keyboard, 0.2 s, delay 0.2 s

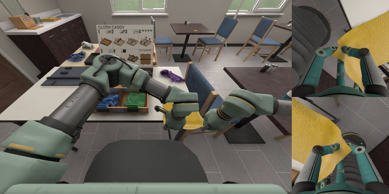R 313 491 228, 0 99 10, 0 10 -99, 0, tips 0 -9 144, 5 4 143, -6 4 144. L 128 492 230, -1 99 11, 0 -11 99, 0, tips 0 11 144, 4 -2 142, -6 -3 142. Base. Head 0 48. Camera 534, 0 75 67, 100 0 0

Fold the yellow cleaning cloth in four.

R> r6 w6 k1 e1 z11 L> r6 w5 k1 e1 z6
